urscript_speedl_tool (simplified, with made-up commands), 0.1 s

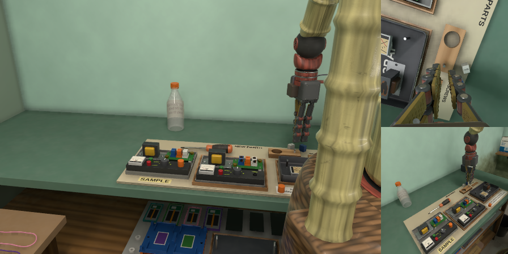R 333 409 949, 0 100 0, -17 0 99, 13. Base. Camera 1375, 0 37 93, 100 1 0

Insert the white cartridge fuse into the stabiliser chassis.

speedl(in_tool([0.002, 0.001, 0.087, 0.00, 0.00, 0.00]), a=5)
rq_move(230)
set_base([0.000, 0.000, 0.00])
